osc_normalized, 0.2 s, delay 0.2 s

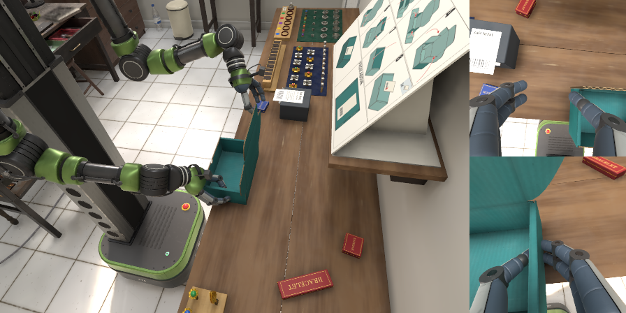R 509 -113 830, 71 -2 -71, -2 -100 0, 4, tips 0 -24 144, 12 -3 145, -12 -3 145. L 561 200 955, 43 0 -90, 0 -100 0, 65, tips 0 42 145, 12 -40 146, -12 -40 146. Base. Camera 719 -549 1581, -22 62 -76, 97 23 -9

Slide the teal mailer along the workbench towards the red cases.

[0.117, -0.009, -0.001, -0.001, 0.000, -0.006, 1.00, 0.000, 0.025, -0.019, 0.000, -0.019, -0.015, 0.000, -0.014, -0.011, 0.000, 0.000, 0.000, 0.000, 0.000, 0.000, -0.05, 0.000, 0.000, 0.000, 0.000, 0.000, 0.000, 0.000, 0.000, 0.000, 0.000, 0.000, 0.000]
